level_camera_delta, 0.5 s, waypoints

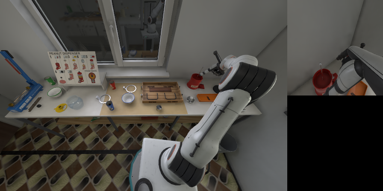R 594 563 720, -23 87 44, 89 0 46, 99, tips 21 -15 175, 22 149 176, 9 62 105, -14 57 94, -30 56 85. Base. Camera 1589, 0 79 62, 100 0 0

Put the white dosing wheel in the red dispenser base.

R465532434497514512468t500523502i499477502m500500500r500501499l500500499
